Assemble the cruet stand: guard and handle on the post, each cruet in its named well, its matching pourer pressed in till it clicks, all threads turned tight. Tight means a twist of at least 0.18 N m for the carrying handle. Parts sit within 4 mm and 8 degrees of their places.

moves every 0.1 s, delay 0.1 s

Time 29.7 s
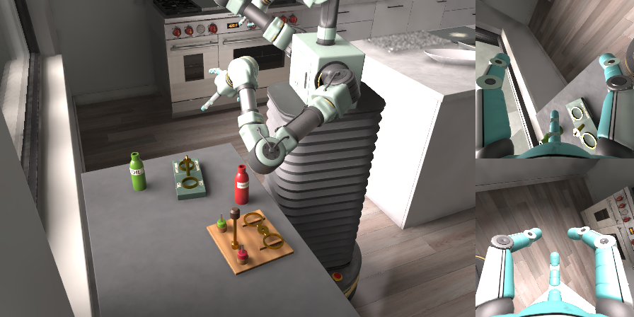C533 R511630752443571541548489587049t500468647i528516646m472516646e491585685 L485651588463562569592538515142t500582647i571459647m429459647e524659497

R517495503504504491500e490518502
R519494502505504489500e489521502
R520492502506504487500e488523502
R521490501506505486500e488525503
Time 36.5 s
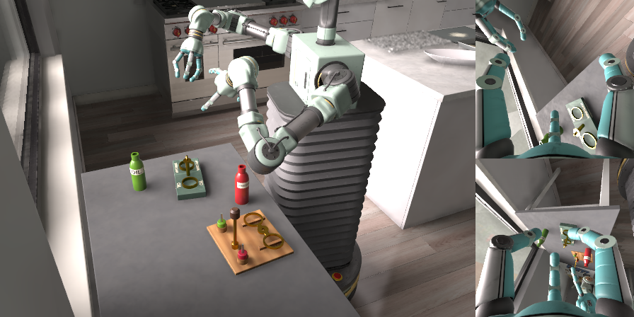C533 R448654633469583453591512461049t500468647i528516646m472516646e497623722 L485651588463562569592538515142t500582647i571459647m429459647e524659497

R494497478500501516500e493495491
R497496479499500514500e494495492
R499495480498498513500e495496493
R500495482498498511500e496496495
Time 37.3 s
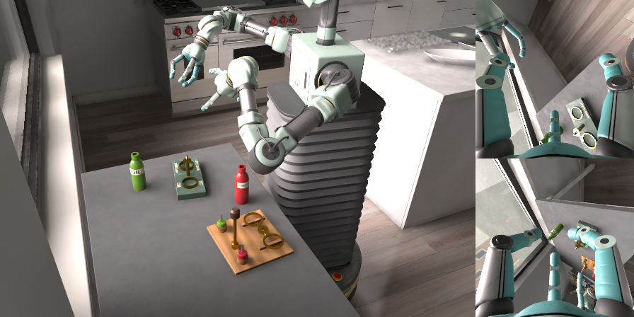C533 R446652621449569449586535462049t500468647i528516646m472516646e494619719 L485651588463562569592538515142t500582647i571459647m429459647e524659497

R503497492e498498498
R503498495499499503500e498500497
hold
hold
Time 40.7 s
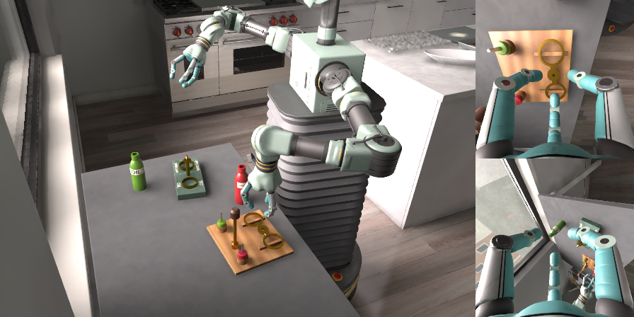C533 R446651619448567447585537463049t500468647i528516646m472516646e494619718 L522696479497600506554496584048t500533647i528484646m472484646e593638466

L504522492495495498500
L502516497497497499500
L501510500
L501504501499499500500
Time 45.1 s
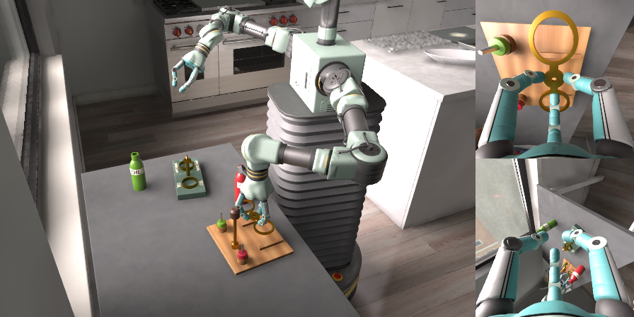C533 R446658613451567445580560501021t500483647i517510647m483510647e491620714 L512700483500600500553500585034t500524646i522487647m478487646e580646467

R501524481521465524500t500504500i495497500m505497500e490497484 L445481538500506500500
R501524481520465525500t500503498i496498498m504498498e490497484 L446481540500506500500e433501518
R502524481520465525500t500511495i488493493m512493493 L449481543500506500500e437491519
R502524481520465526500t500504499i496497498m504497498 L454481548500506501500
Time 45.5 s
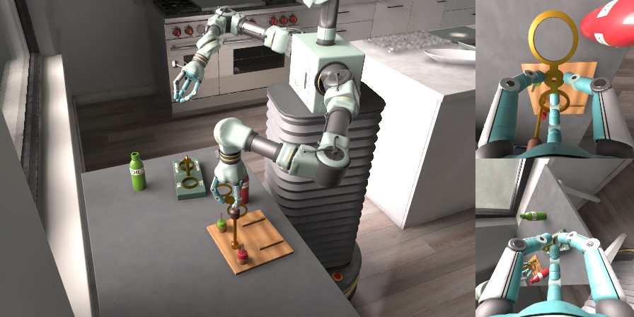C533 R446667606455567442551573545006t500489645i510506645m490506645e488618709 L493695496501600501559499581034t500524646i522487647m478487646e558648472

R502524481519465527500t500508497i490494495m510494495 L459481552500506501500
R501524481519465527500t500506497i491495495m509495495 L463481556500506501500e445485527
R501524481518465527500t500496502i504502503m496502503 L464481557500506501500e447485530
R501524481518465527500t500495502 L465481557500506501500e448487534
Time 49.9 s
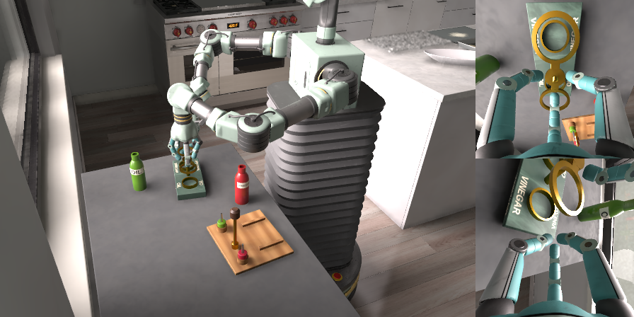C533 R447704576471564429408461503009t500488646i511506647m489506647e476634680 L458693545500600502575499566045t500531647i527485646m474485646e515643503

hold
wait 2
L502489500500498500500
L503479498500494500500t500498500i498501500m502501500
L505470493500487500500t500497499i496502499m504503499
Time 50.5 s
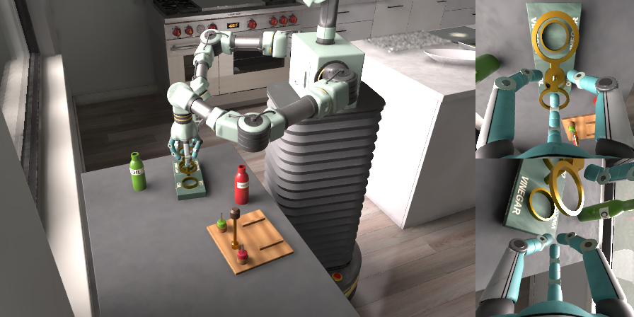C533 R447704576471564429408461503009t500488646i511506647m489506647e476634680 L458691545500600502573499568045t500531646i527485646m473484646e515641503

L509469485500479500500t500498500i498501500m502501500
L516473470500471500500t500497499i496502499m504502499
L523478457500465499500t500501501i501499501m499500501e524496471
L528483447500461499500t500500501i501500501e531495465
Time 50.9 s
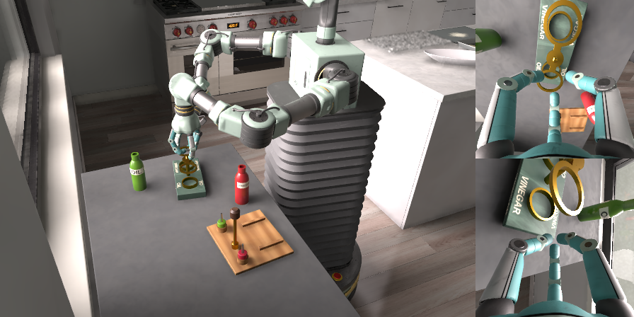C533 R447704577471564429408461503009t500488646i511506647m489506647e476634680 L462682537500600502551499586039t500528646i523486646m477486646e520637496

L531486442499459499500
L532486440499458499500
L532486440499457499500
L532486441500457499500e541491469
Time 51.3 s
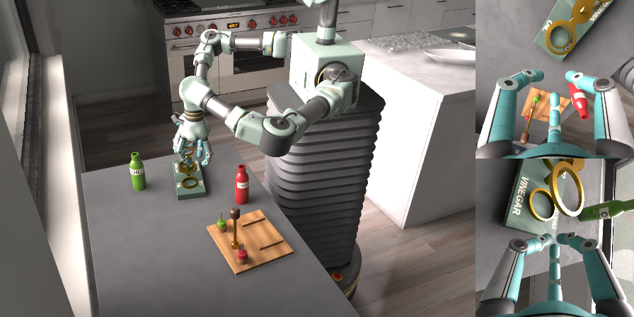C533 R447704576471564429408461503009t500488646i511506647m489506647e476634680 L473677517500600501504499600041t500529647i525486647m475486647e533636484

L532486441500458499500
L532486441499458500500
L532486440499458500500
L532486441499457500500
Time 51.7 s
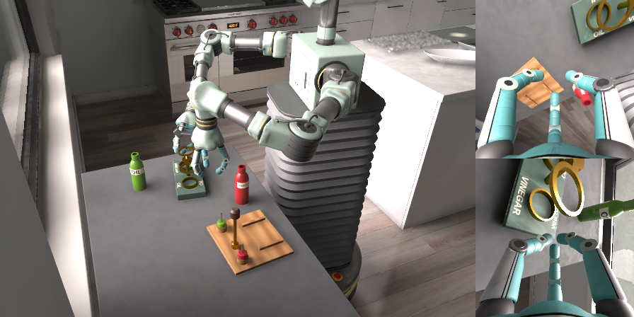C533 R447704576471564429408461503009t500488646i511506647m489506647e476634680 L482674499500600501462499592041t500529647i525486647m475486647e545633476

L531485441499457499500
L530486443499459499500
L529487445499460500500
L527490450499463500500e527491492
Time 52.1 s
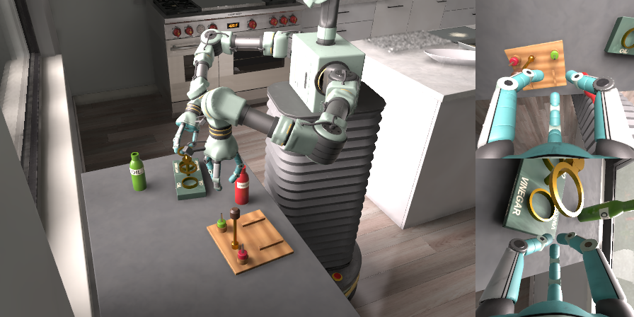C533 R447704576471564429408461503009t500488646i511506647m489506647e476634680 L494669477500600501419500559041t500529647i525486647m475486647e561631470

L524494457500466500500e522491494
L518504468500472500500
L512513480500477500500
L507516490499484500500
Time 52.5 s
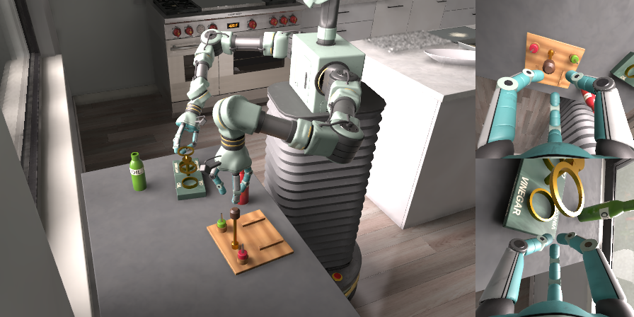C533 R447704576471564429408461503009t500488646i511506647m489506647e476634680 L500670464500600501404500526041t500529647i525486647m475486647e569630468

L503514496499490500500
L502509499
hold
hold
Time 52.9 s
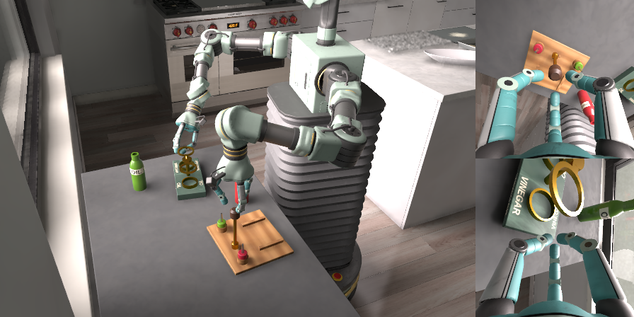C533 R447704576471564429408461503009t500488646i511506647m489506647e476634680 L501674463500600500402500518041t500529647i525486647m475486647e570632467

L501498502500500500500
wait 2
L501505502
L500511502
L500518502
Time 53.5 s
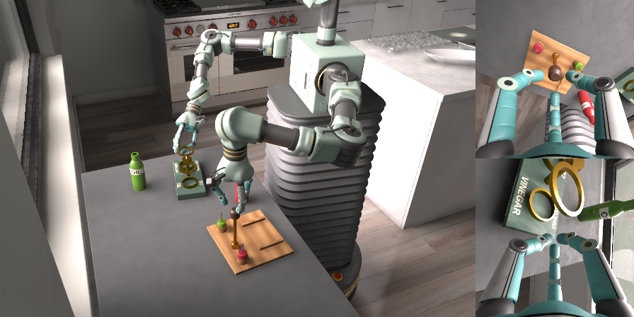C533 R447704576471564429408461503009t500488646i511506647m489506647e476634680 L501675463500600500402500518041t500529647i525486647m475486647e570632467

L500520502t500499500i499500500m501500500
L500518502t500494498i493503498m507504498
L500513502t500498500i497501500m502501500
L501507502t500493498i492504497m508504497
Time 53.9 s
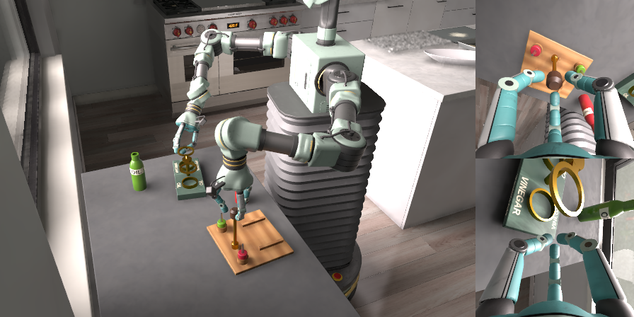C533 R447704576471564429408461503009t500488646i511506647m489506647e476634680 L501682463500600500402500518033t500525646i521488646m479488646e570635467

Lt500501501i501499501m499499501
hold
Lt500498501i499501501m501501501
Lt500495500i497502500m504502500
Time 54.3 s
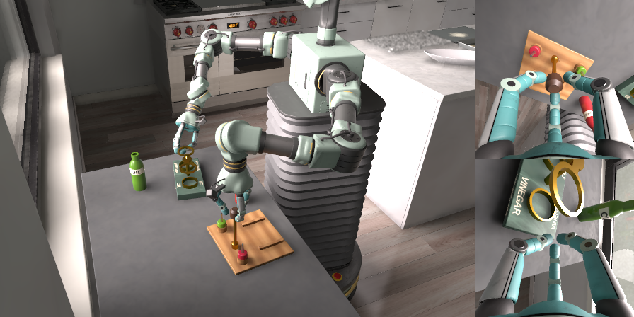C533 R447704576471564429408461503009t500488646i511506647m489506647e476634680 L501683463500600500402500518033t500525647i521487647m479488647e571635467

Lt500494500i496503500
Lt500495500i496503500m504502500
Lt500497498i496503498m504502498
Lt500490495i487508493m513508493
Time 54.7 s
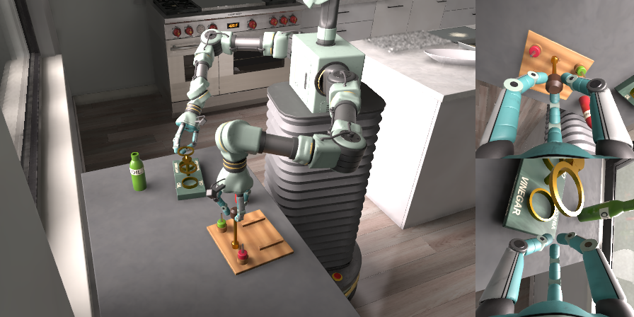C533 R447704576471564429408461503009t500488646i511506647m489506647e476634680 L501683463500600500402500518025t500520647i519489647m482489647e571635467

Lt500483491i479512487m521512487
Lt500481490i477513485m522513486
hold
Lt500488494i484509491m515509492
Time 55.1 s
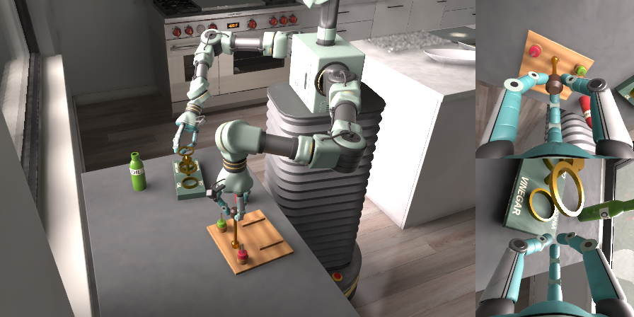C533 R447704576471564429408461503009t500488646i511506647m489506647e476634680 L501683463500600500402500518022t500518646i517490646m484491645e571635467

Lt500488495i485509492m515508492
hold
hold
L500488502500497500500
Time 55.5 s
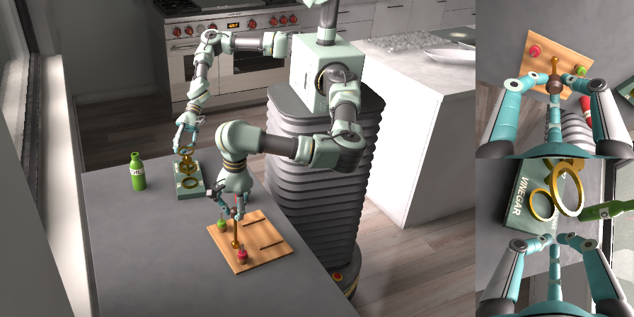C533 R447704576471564429408461503009t500488646i511506647m489506647e476634680 L501683463500600500402500518022t500519646i517490646m484491645e571635467

L500478504500493500500
L498469511500485500500
L497467521500477500500
L494470537500468500500
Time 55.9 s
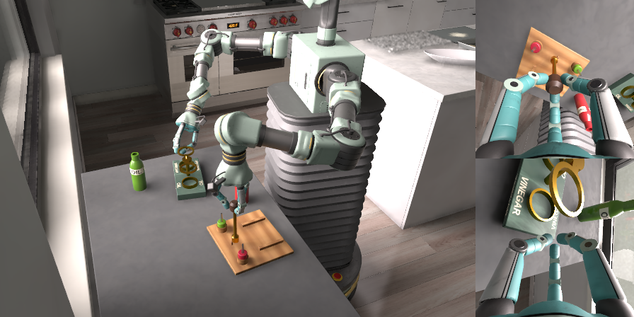C533 R447704576471564429408461503009t500488646i511506647m489506647e476634680 L500677465500600500400500507022t500519646i517490646m484491645e570634467

L491474551500462500500
L488478562500458500500t500486494i483510491m516509492e473492508
L487480567500456500500t500485492i481511489m518510490e469488510
L485481569500454500500t500483491i479512487m520511488e464484513
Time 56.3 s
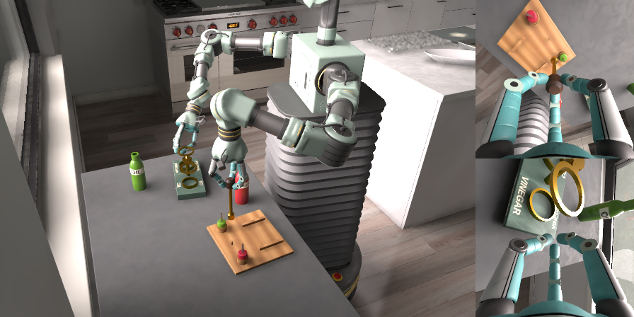C533 R447704576471564429408461503009t500488646i511506647m489506647e476634680 L496668484500600500409500459022t500519646i517490646m484491646e562630469

L483482568500453500500t500482491i478513486m522512487e460485516
L477481565500453500500e453487521
L471480563500453500500e448484527
L465481561501453500500e445485532
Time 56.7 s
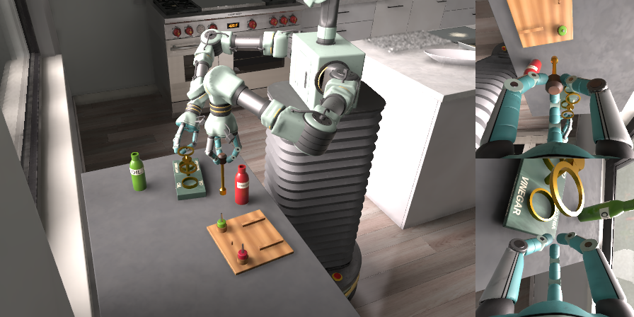C533 R447704576471564429408461503009t500488646i511506647m489506647e476634680 L489663503500600499438499422022t500518646i517490646m484491645e552626473

L462481559501453500500e445483537
L460481558500454500500e447482541
L460480557500454500500e449482545
L461481556500455500500e452483548
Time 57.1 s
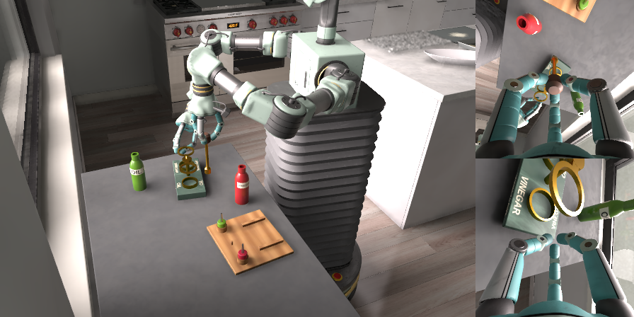C533 R447704576471564429408461503009t500488646i511506647m489506647e476634680 L474656525500600500493500400022t500518646i517490646m484491645e530619488

L462482554500456501500e457485549
L466485550500458501500e462486548
L470489544500462501500e468489545
L478500533500467501500
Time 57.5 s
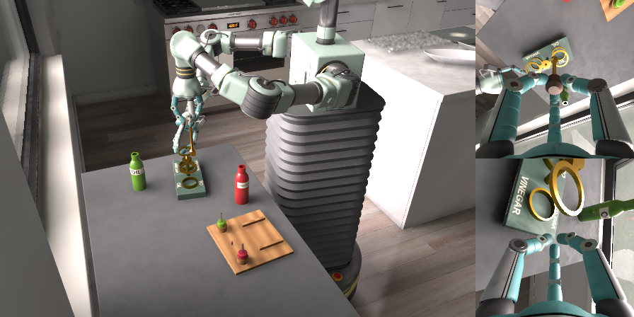C533 R447704577471564429408461503009t500488646i511506647m489506647e476634680 L461651542501600500541500409022t500518646i517490646m484491645e516613503

L485510522500474501500
L492515512500481501500t500488494i484510491m515508492e490513511
L497514505500488500500e495509505
L500509502e498505502
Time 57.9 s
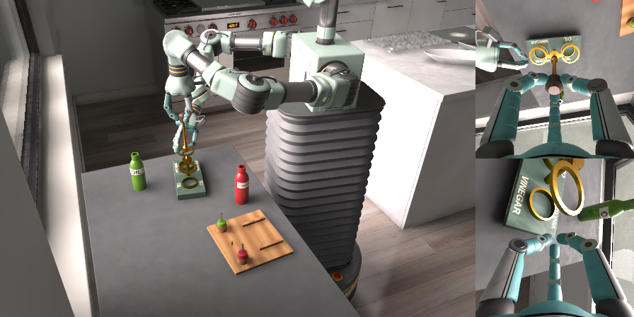C533 R447704577471564429408461503009t500488646i511506647m489506647e476634680 L457655548500600500563500422022t500519646i517490646m484490646e512616508

L501505501
hold
hold
hold
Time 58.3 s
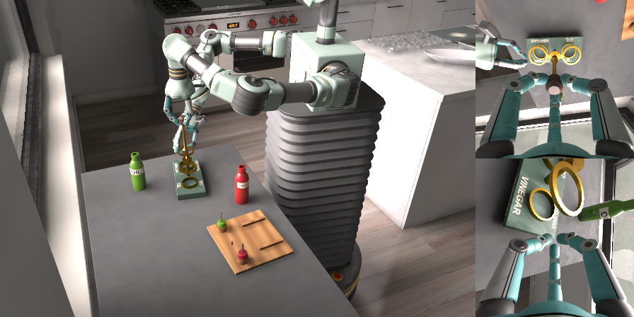C533 R447704577471564429408461503009t500488646i511506647m489506647e476634680 L457657548500600500564499423022t500519646i517490646m484490646e512617508

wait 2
L502499500
hold
L503499499
hold
L502498500
hold
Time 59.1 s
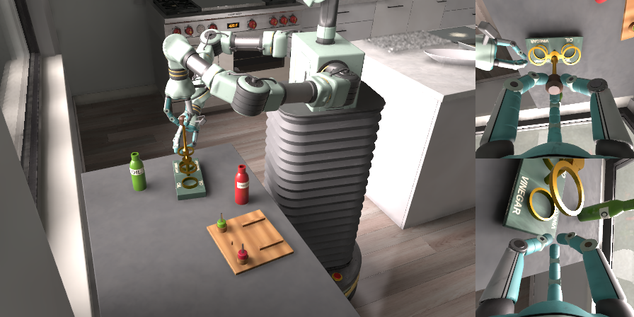C533 R447704577471564429408461503009t500488646i511506647m489506647e476634680 L457657548500600500564499423022t500519646i517490646m484491646e512617508

hold
L502500500
L503502500501500501500
L504504500
L503505500
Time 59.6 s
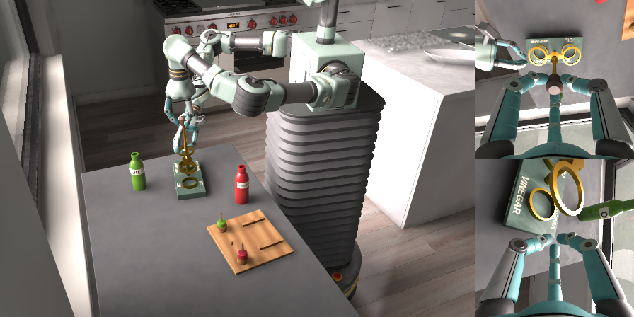C533 R447704577471564429408461503009t500488646i511506647m489506647e476634680 L457658548500600500564500423022t500519646i517490646m484491646e513618507

L503505500
L502505500
L502505501
L501505501
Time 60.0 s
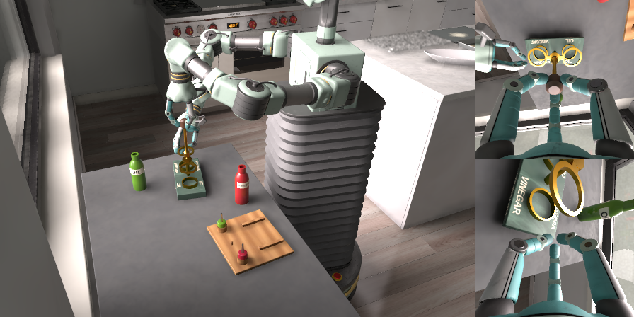C533 R447704576471564429408461503009t500488646i511506647m489506647e476634680 L458660548500600500564501423022t500519646i517490646m484490646e513619507

L501504501
hold
Li483510490m516508491
Lt500488495i484509491m515508492
Lt500487494i483510490m516508491
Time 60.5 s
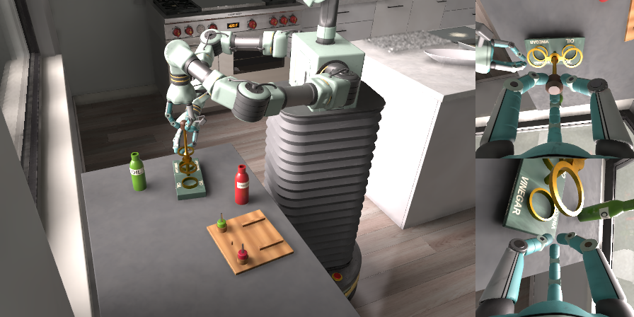C533 R447704576471564429408461503009t500488646i511506647m489506647e476634680 L458661548500600500564501423022t500519646i517490646m484491645e513620507

Lt500485493i480511489m518509490
R501499500 L502500501500503500500t500481490i475514484m524512485
R499500495 L502500501500522500500t500471482i465520472m534519473
R497502489 L501500501500546500500t500469480i463521468m536520469
R496504484 L501500501500565500500
R495505483 L501499500500574500500i464522468
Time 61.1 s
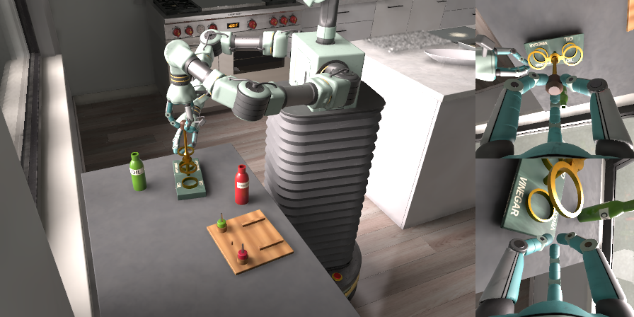C533 R446705574471564429408461503009t500488646i511506647m489506647e475634677 L458661548500600500539501408021t500518645i516490645m484491645e513618506

R497505487 L501499501500576500500
R498506492 L501499501500577500500
R500506497 L502499501500577500500
R501506499 L502499501500577500500
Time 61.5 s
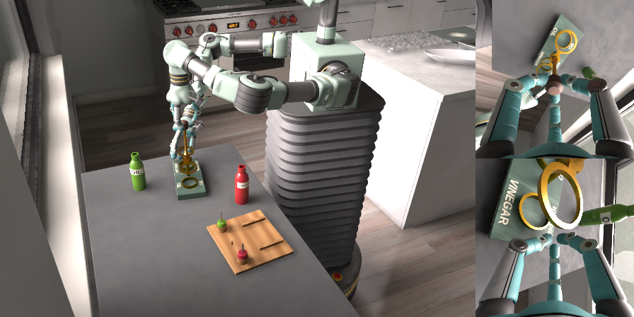C533 R444707570471564429408462503009t500488646i511506647m489506647e475636673 L458661548500600501453501411021t500518645i516490645m484491645e514613507

R502505500 L502499501500577500500
R502505501 L502499501500577500500
R502505502 L502499500500577500500e499495504
R502505503 L502499500500577500500
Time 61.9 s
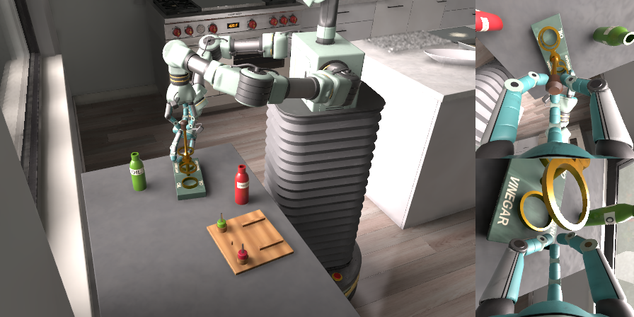C533 R444709570471564429408461503008t500488646i511506647m489506647e475638673 L458661548501600500402501481021t500518645i516490645m484491645e515609507

R502505503 L502499500500577500500
Rt500498501 L502499500500577500500
L501499500500576500500
Rt500496502 L501499500500576500500
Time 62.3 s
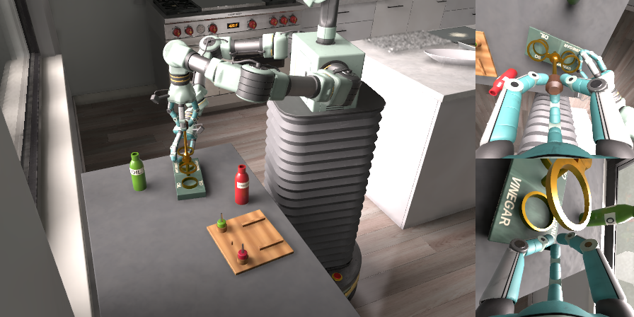C533 R445709570471564428408461503007t500490645i511506647m490507646e475639673 L458661548500600500423501564021t500518645i516490645m484491645e515606508

L501499500500577500500
L501499500500577500500t500470481m536519470
Rt500495502 L501499500499577500500
Rt500495503m498498501 L501500500499577500500t500476486i470519477m530515478
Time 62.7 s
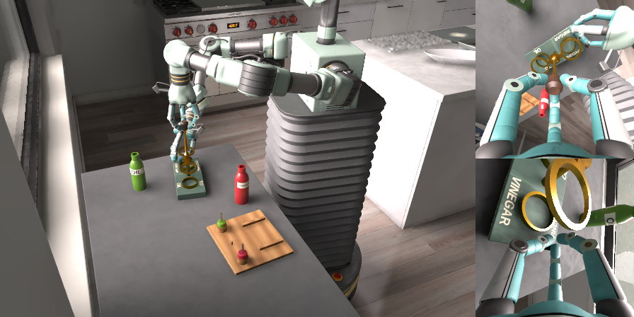C533 R445709570471563428408461503007t500490645i511506647m490507646e475639673 L458661548500600499501501600021t500518645i516490645m484491645e516603508

Rt500494503 L500499500500577500500t500490496i487508494m513506494
L500500500500572500500t500501500i500500501m499500500
L500500501500532500500t500502500i501499500m499499500
Rt500494503m497499500 L499500501500484500500t500503500i503499500m498498500
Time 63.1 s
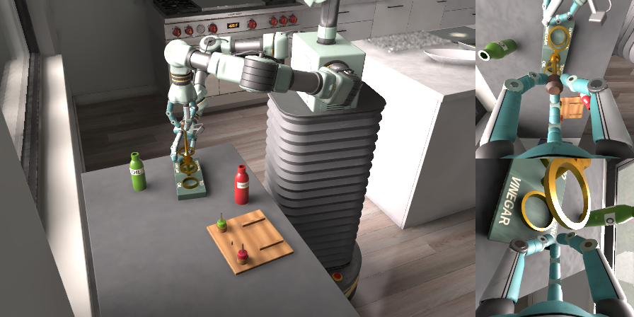C533 R445709570471563428408461503007t500489646i511506647m490506647e475639673 L458661548499600499576501565024t500520646i517489646m482491646e517601508

L499500501500446500500t500503499i503498499m498498499
Rt500493503 L500499501500429500500t500505500i505497500m496497500
L501499500501424500500t500506501m495497501e496511499
L501499501501423500500t500504501m495497501
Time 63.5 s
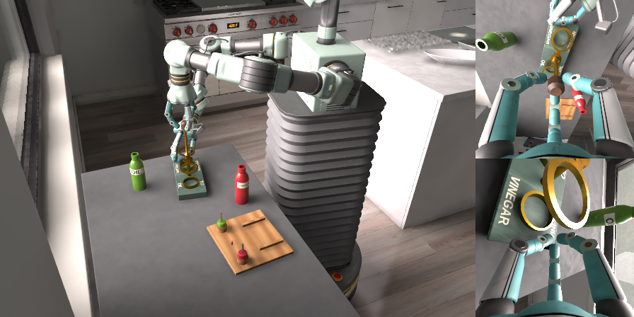C533 R445709570471563428408461503008t500488646i511506647m489505646e475639673 L458662548500600499531501595033t500525646i521487646m479488645e516603509

Rm498500501 L501499500501423500500i502500501m498498501
Rm498501501 L501498500500423500500
L501499500500423500500
Rt500493503 L500499501500423500500
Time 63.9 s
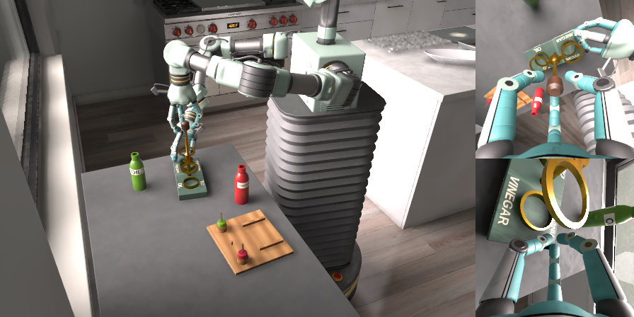C533 R445709570471563428408461503008t500488646i511506647m489505646e475639673 L458662548500600500455500589039t500528646i524486647m476486646e516605508

L500499501500423500500
Rm498501501 L500499501500423500500
L501499500500423500500e495514500
L501499500499424500500
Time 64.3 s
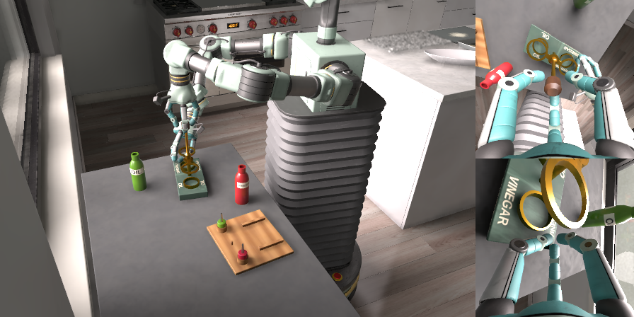C533 R445709570471563428408461503009t500488647i511506647m489506647e475639673 L458661548500600500401500510039t500528646i524487647m476486647e515609507

L501499501500424500500
L501499501500423500500
Rm499501501 L500499501500423500500
Rt500493502 L500499501500423500500
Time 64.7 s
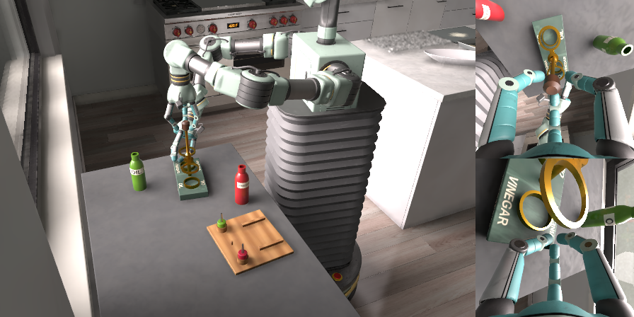C533 R445709570471563428408461503009t500488647i511506647m489506647e475639673 L458661548500600500422500438039t500528646i524487647m476486647e514612507

L500499501500423500500
L501499501500423500500t500498500i498501500m502502500
L501499501500423500500t500495499i493504498m506504498
Rm499500500 L501499501500424500500t500498500i497501500m502502500e494516504
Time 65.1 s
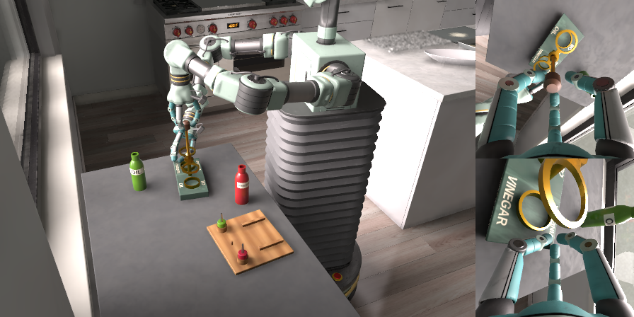C533 R445709569471563428408461503010t500487646i511506647m489507647e475639673 L458661548500600500511500401037t500527646i523487647m477486647e513617506

L501499501500424500500t500496500m504502500
Rt500494503 L500499501500426500500t500497501i501499500m502501501
Rm501500500 L500499501500445500500t500496500m503502500
L500499501500469500500t500501500m504502500
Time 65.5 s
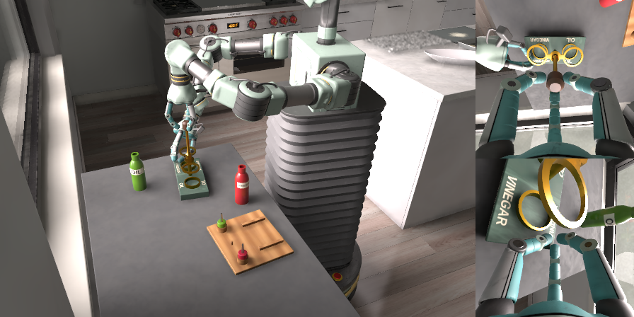C533 R445709569471563428408461503010t500487646i511506647m488507647e475639673 L458661548500600500577500436031t500524647i521488647m480489646e512621507

Lt500495498i496502499m504502499
Rt500495503 Lt500483493i481511491m517510491
Lt500471485i468519479m529517478
Lt500465478i464521470m533519470
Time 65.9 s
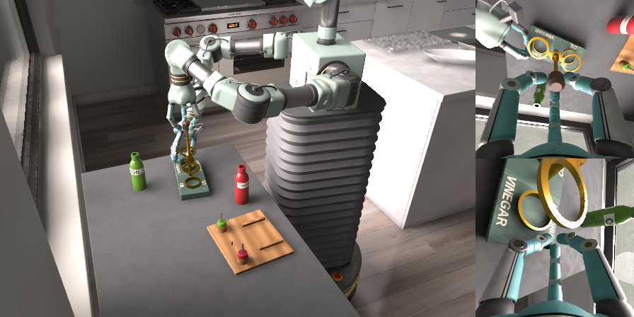C533 R445709570471563428408461503009t500487647i511506647m489507647e475639673 L458661547500600500591500459022t500523647i517489645m488493644e512622507

R499506503 L500499502500512500500i466522471m530518473
L500498503500535500500
L500498504500558500500i468523472
L501498505500571500500
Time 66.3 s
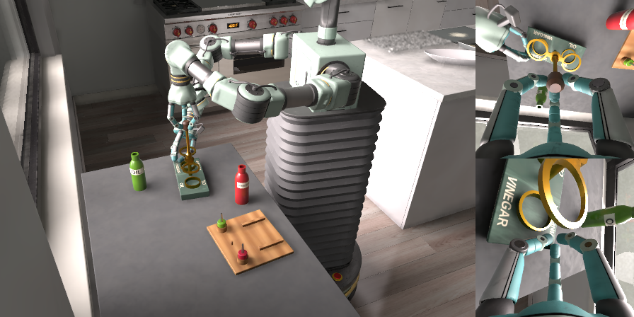C533 R445709570471563428408461503009t500488647i511506647m489507647e475639673 L458662548500600500581500441019t500521646i515488644m489493643e512620507

L501498505500576500500
L502498504500577500500
Rt500493502 L503498503500577500500i469524471
L504498502500577500500e502490500
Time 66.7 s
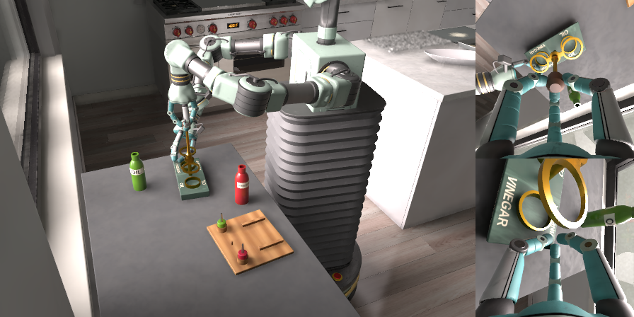C533 R445709570471563428408461503009t500488647i511506647m489507647e475639673 L458662549500600500507500400019t500521646i515488644m489493643e513615507

L504498502500577500500
L504498501500577500500
L504498500500577500500i469525471m529518474
Rt500495503 L504498499500577500500
